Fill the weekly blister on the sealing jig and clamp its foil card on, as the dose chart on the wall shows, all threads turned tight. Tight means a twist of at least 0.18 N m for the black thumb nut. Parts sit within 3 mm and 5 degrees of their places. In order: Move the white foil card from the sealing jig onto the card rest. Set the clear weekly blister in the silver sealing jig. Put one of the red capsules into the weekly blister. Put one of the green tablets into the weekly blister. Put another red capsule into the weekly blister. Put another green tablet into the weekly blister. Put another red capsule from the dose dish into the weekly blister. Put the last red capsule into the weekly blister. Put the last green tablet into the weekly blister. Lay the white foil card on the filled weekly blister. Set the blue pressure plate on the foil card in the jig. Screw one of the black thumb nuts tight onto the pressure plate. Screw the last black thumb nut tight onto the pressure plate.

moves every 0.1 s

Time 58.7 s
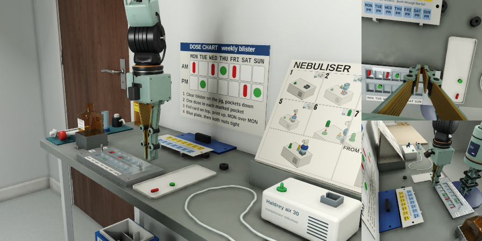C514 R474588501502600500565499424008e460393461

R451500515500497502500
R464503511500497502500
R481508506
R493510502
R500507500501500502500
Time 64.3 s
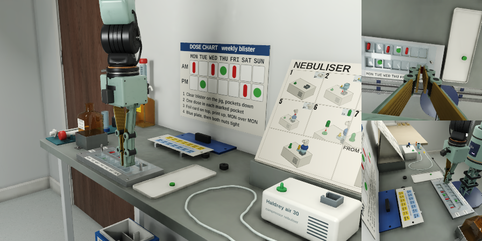C514 R461588486501600499565498424007e450389461

R488508515
R495509505
R500507500
R500502499501500501507
hold
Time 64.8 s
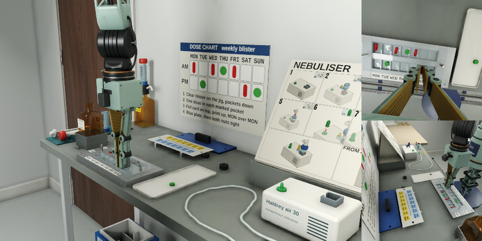C514 R457591492501600500567500426007e449392464

hold
hold
hold
hold
hold
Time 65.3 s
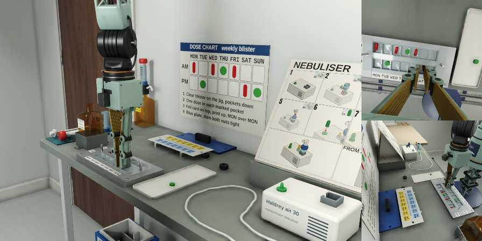C514 R457591492500600501567500426014e449392464

R501490500
R504480498500500500515
R516475489
R530480480
R544489472
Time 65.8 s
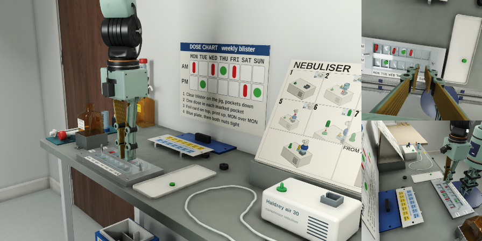C514 R461584489501600501567500426019e452384457

R551496466
R555501465
R554502466
R545508471
R534516477
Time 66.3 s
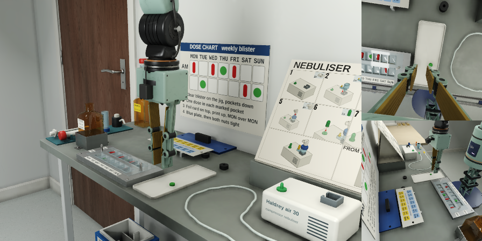C514 R489583471499600502567502426029e476384445

R518520488
R507519495
R501512499
hold
hold
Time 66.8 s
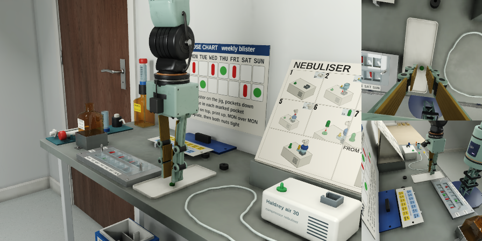C514 R494590468500600501567501426029e482390447

hold
R500506501500500500492
R500511501
R500514501
R500510500
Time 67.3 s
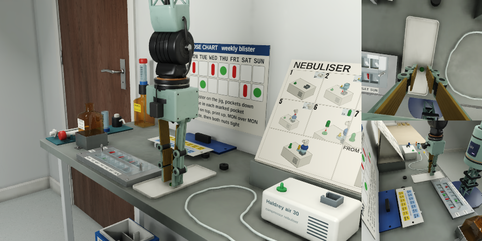C514 R494594468500600500567500426029e483393450

R500505500
R500502500
R500501500500500500490
R500501500500500500489
hold
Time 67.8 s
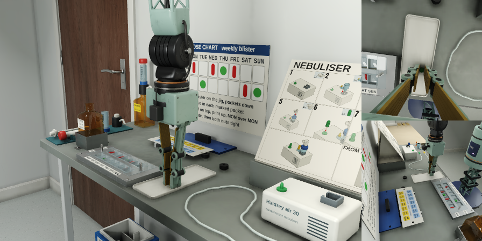C514 R494595468500600500567500426014e483394450

hold
hold
hold
R500488500
R497476502
R486466508
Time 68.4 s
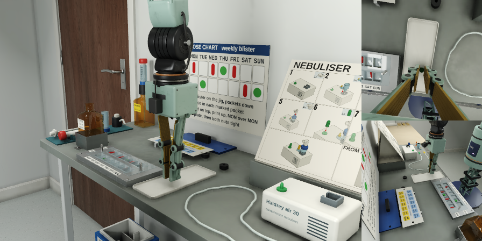C514 R493588468500600501567501426014e481390448

R472466516
R456474525
R446486530
R444500532
R448508529
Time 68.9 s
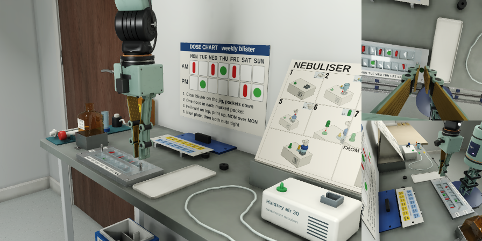C514 R469580482501600500567499426014e459381451

R463520521
R479529513
R492527505
R497518501
R500508500
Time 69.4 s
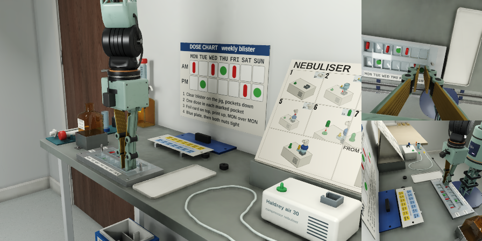C514 R462591486500600500567500426014e453391462

R501503500501500500505
R500500499
hold
hold
R500500500500500501507
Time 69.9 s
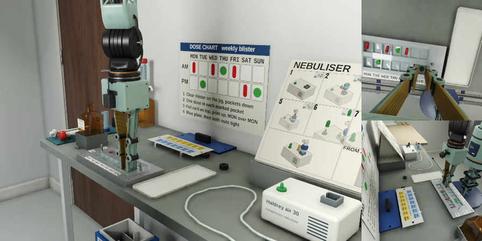C514 R462591486501600501567500426019e453391462

hold
hold
hold
hold
R500491501500501500500
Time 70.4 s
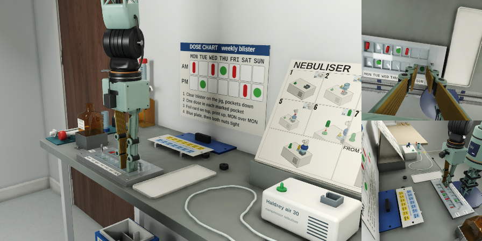C514 R462591486500600501567501426027e454391462

R501481502500505500500
R504470508500513500500
R510467517500521500540
R519473532499528500540
R527483544499533500540
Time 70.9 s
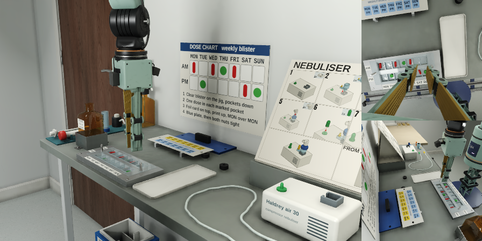C514 R467577496500600500539500408034e452382455

R531494553500535500540
R532497554501534500540
R533498554501534500540
R533499555501534499540
R532499555502534499531
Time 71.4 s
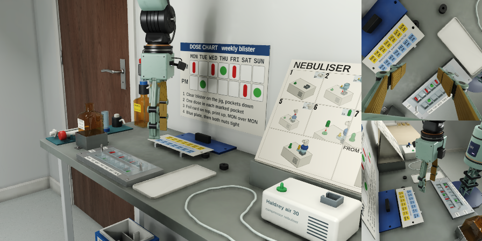C514 R483575523499600498478498402106e459392461

R532499555502534499500
R532503552502534499500
R529509548502532498500
R521521535503525498500
R513531522503518498500
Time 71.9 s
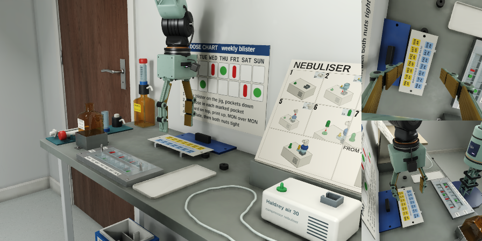C514 R496579546499600498431498428115e466409470

R506530510503510498500
R502522504503504499500
R500511500
R500505500502500499500
hold
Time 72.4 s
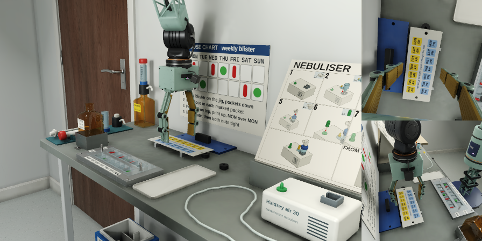C514 R497587548500600500426500432115e467416474

hold
R501507501500500500492
R502514501
R502516501500501500500
R501512501
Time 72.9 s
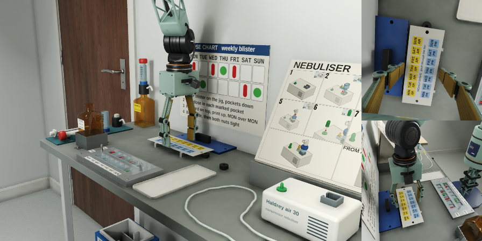C514 R498592548500600500426500433107e468419475

R500506500
hold
hold
R499499500500500500491
hold
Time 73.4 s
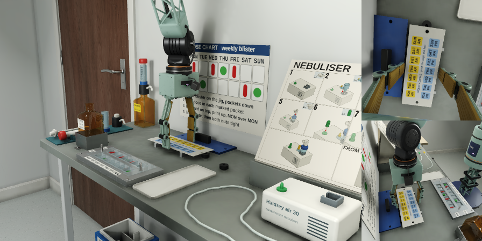C514 R498593548500600500426500433103e468420475

hold
hold
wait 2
R499490498
R495481495
R483479485
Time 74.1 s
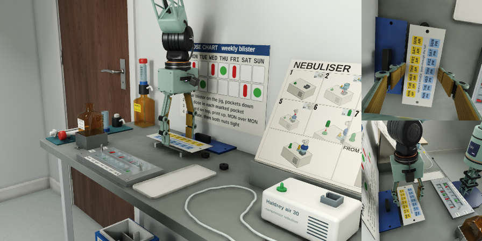C514 R496588547500600501426501433099e467417474

R470487473
R459493462
R453493457
R450495456
R450495455
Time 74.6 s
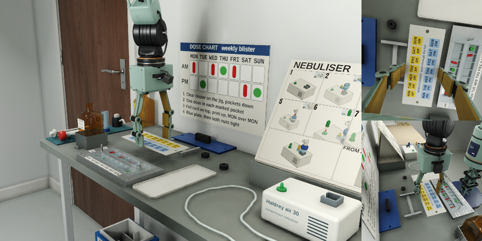C514 R474585526501600502426502433099e456400468

R450496455
R451496456
R458497463
R467499470
R481504482
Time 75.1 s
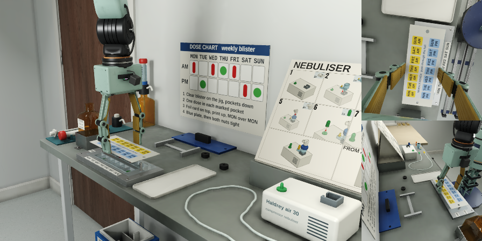C514 R453583507501600502426503433099e443389463

R491510492
R498509498
hold
hold
hold
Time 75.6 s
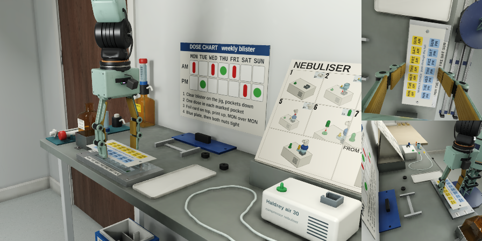C514 R452585506500600500426500433099e442390465

R500500501
hold
hold
R500501501
R500503501
R500505501
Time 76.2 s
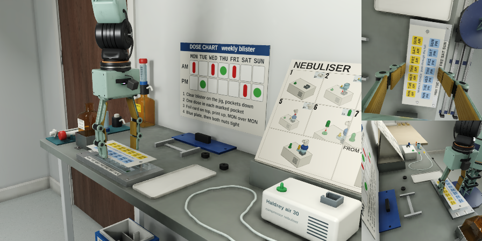C514 R452586506500600500426500433099e442391465

R500505500
R500505500
R500506500
R500507500
R500506500
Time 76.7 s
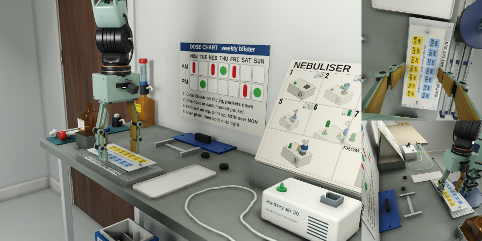C514 R452589506500600500426500433099e443393467

R500506500
R500506500
R500506500
R500505500501500500500
R500505500
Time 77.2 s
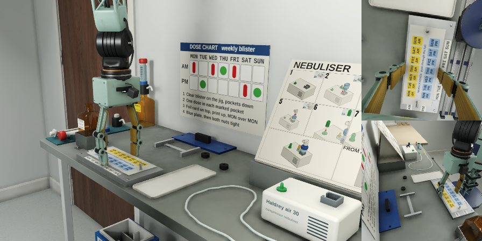C514 R452592506500600501426500433099e443396469

R500500500500500500500
hold
hold
hold
hold
hold
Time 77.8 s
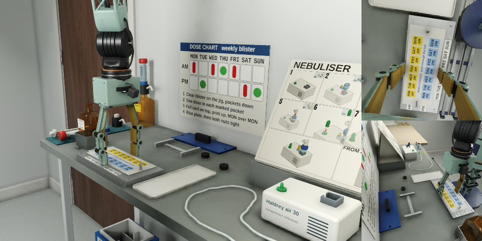C514 R452592506500600500426500433099e443396469

R500500500500500500510
hold
hold
hold
R500499500501499500500
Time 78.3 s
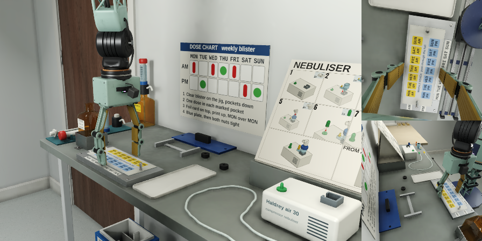C514 R452592506500600500426500433110e443396469

R500492500501496500500
R502484501501492499482
R512480510501484498500
R524483520501477497500
R538489531501472496500
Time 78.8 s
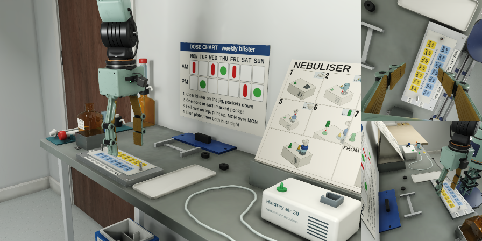C514 R458584512502600503446503416094e444391465

R546494537502471495500
R551498541502470495500
R551499542502471494500
R551498542503471493500
R551497542503471493500
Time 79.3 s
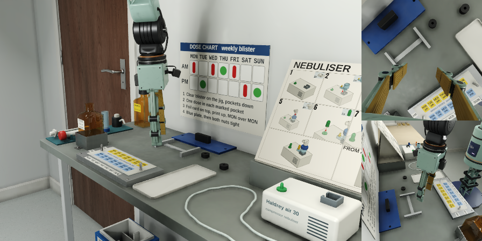C514 R484582533507600507498507400092e456398467

R552497541502471493500
R552498542502471492500
R551498541502471491500
R550498541501471491500
R545499536501474492500
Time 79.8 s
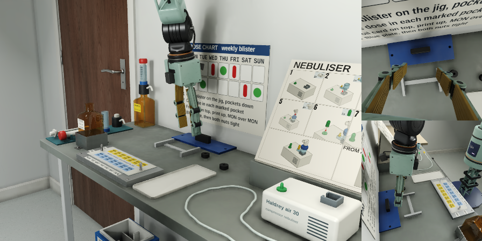C514 R509581554512599511549504413092e467410470

R538500531501478493500
R524504519502483494500
R511508509502489495500
R502508501502494496500
hold
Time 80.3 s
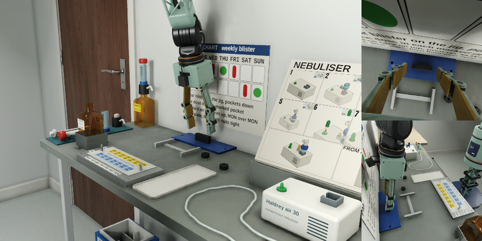C514 R518583561516598515568500427092e471417472

hold
hold
R502507502500501500496
R503513503
R504518503
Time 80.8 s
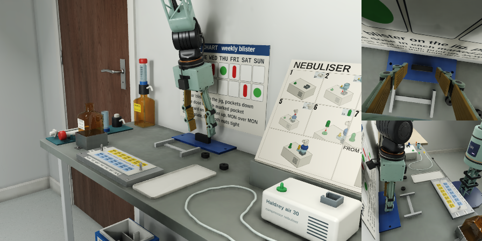C514 R519587562516597515568500426088e471419473

R503516502
R502514502
R502512503
R501506501
hold
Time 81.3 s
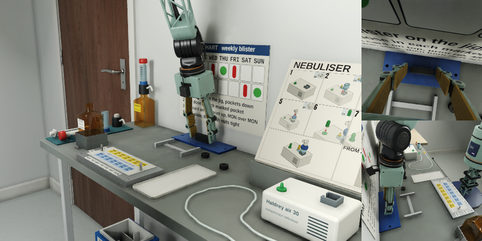C514 R520592563516597515568500426088e473424476

hold
R500500500500500500477
hold
hold
hold
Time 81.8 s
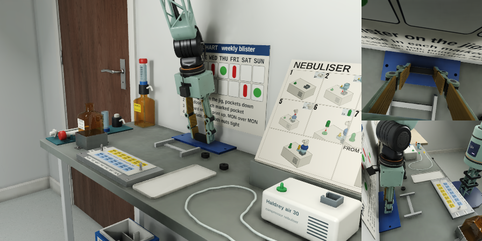C514 R520592563516597515568500426069e473424475

hold
hold
R500500500500500500493
R500500500500500500504
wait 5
R497492498
R491483493
R478478482
R466479471
R456486463
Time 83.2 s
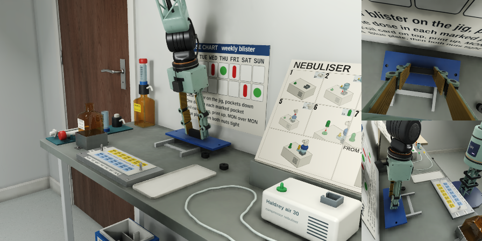C514 R512586556517597517568501426069e468413472

R451489459
R449492458
R450492458
R450492458
R451492458
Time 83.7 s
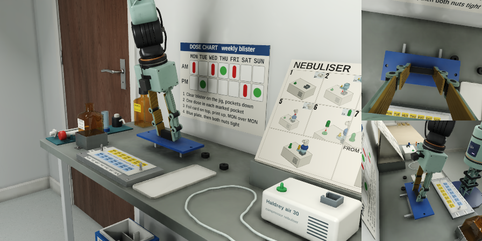C514 R486581535517597518568502426069e454396466

R453493459
R456493462
R460495465
R463497467
R465497469498501500500
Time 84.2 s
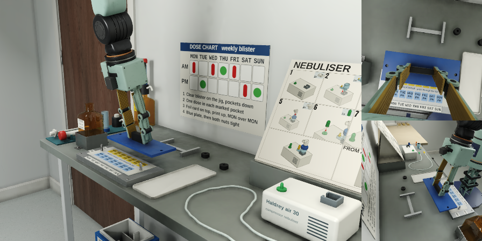C514 R464578517517597517568501426069e440386461

R467498471
R470499473
R480504480
R490510488499500501500
R497511495
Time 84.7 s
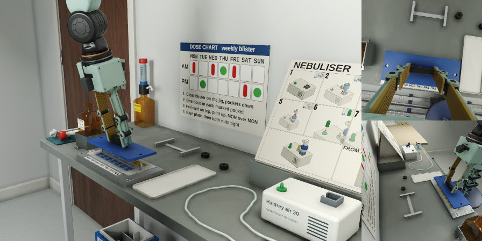C514 R451578506517597516567500426069e432383461

hold
hold
hold
hold
hold
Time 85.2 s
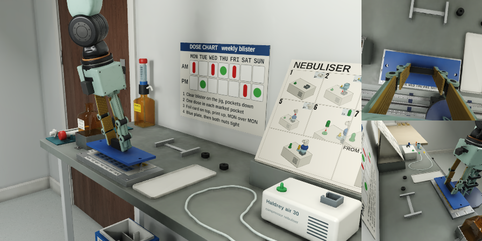C514 R451580506516598515567500426069e432384461

hold
R500499500
R501501500
R501503500
R500504500
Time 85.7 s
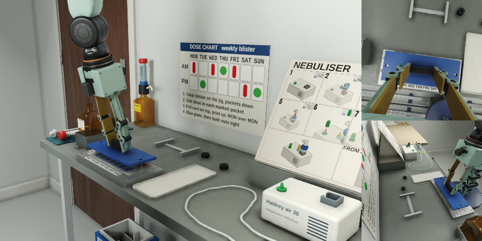C514 R452581506516598515567500426069e433385462

R499504500
R499504500
R500504499
R500504499
R500504500
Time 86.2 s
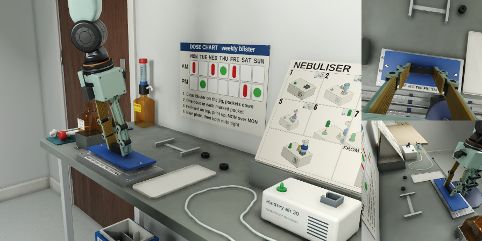C514 R451584506516598515567500426069e433387464

R500504500
R500504500
R500504499
R500504499
R500503500
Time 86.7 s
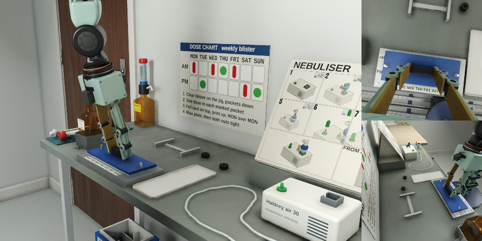C514 R451587506516597515567500426069e433390466

hold
hold
hold
R500498500
hold
hold
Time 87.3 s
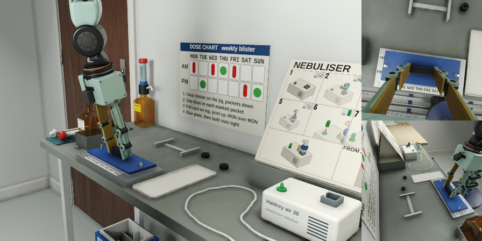C514 R451587506516598515567500426069e433390466

R500499500
R500500499500500500514
hold
hold
hold
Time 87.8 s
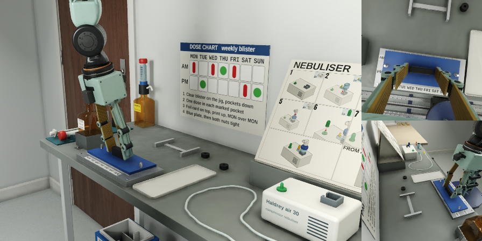C514 R451587506516597515567500426084e433389466

R500499500
R500492500500498500500
R500484499500497500500
R503481499499495500500
R505483499498493499500
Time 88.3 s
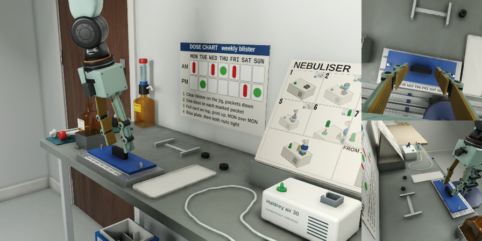C514 R452580506516597516571500430083e433385462

R507486499497493499500
R506485499498493500500
R506484499498493500500
R509487498498491500462
R513491499497490499500
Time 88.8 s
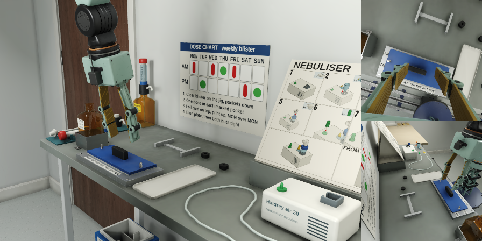C514 R456573505515598514580497441083e436379456

R518494499497489499500
R517496499497488500500
R518495498498488500500
R518494498498488499500
R520495498497488499500
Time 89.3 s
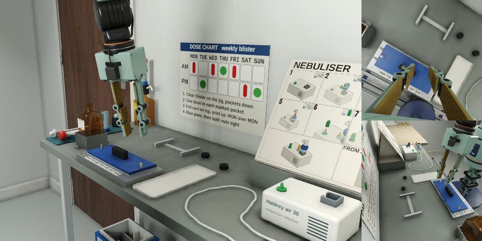C514 R465570504513598513591494459046e443377453

R524498499496486499500
R528501499496484499500
R529502498497483499500
R530502497497483500500
R533503498497481500500
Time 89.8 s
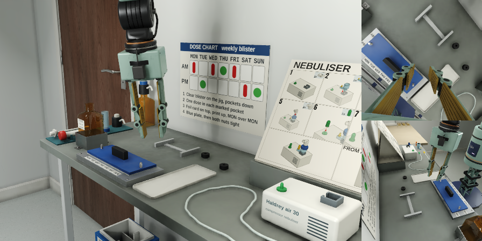C514 R480571503509599510599492487046e453379451

R535503498497480499500
R536503498497480499500
R537502497496479499500
R541503497496477500500
R542504496496476500500
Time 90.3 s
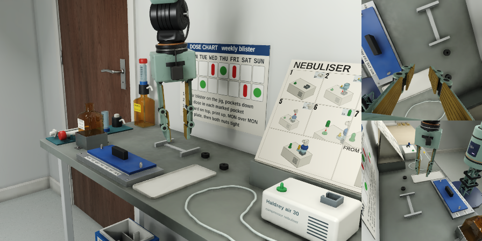C514 R499573502505600506596493526046e468383449

R544504496497475500500
R546504496497474500500
R548505496497473500500
R550508496497471500500
R549512496498471500500
